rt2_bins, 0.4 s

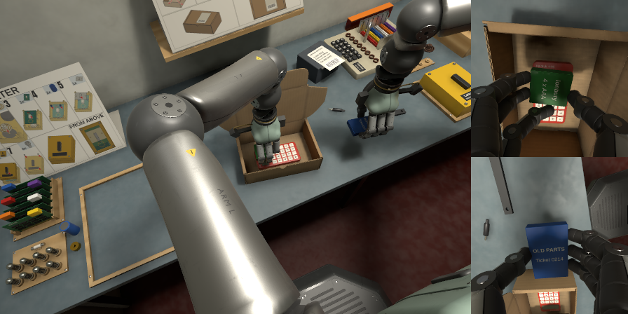R 499 -213 126, 1 0 -100, -98 21 -1, 44, tips 0 -32 144, 23 30 146, 0 30 146, -23 30 146. L 576 62 74, -1 0 -100, 98 -22 -1, 47, tips 0 32 145, 23 -31 147, 0 -32 147, -23 1 143. Base. Camera 179 243 763, 51 -11 -85, -38 -92 -11

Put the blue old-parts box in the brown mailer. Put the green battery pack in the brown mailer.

0 128 128 128 128 128 128 196 128 128 128 128 128 128 128 128 128 128 128 128 129 127 104 128 128 128 191 128 129 128 128 127 128 128 126 128 128 128 128 128 128 128
